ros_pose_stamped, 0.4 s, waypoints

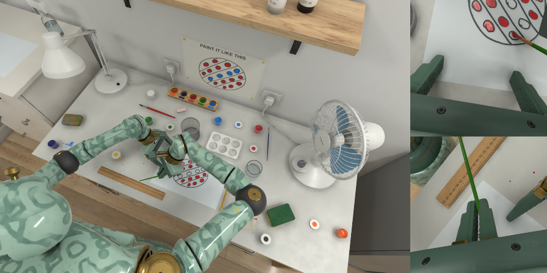R 435 -98 806, -35 41 -84, 76 66 0, 5. L 536 -87 766, -11 -54 -84, -98 20 0, 96. Base. Camera 192 -323 1700, 45 9 -89, 22 -98 1
right_pose: {position: {x: 0.4347, y: -0.0976, z: 0.8062}, orientation: {x: -0.397, y: -0.873, z: -0.120, w: 0.258}}
right_gripper: {position: 0.0046}
left_pose: {position: {x: 0.5356, y: -0.0871, z: 0.7662}, orientation: {x: 0.605, y: -0.743, z: 0.180, w: 0.221}}
left_gripper: {position: 0.0960}
base: {forward: 0.0000, left: 0.0000, turn_left: 0.000}

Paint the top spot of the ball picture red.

right_pose: {position: {x: 0.4287, y: -0.0949, z: 0.8052}, orientation: {x: -0.397, y: -0.873, z: -0.120, w: 0.258}}
right_gripper: {position: 0.0004}
left_pose: {position: {x: 0.5360, y: -0.0864, z: 0.7607}, orientation: {x: 0.606, y: -0.744, z: 0.177, w: 0.219}}
base: {forward: -0.0001, left: -0.0001, turn_left: 0.000}
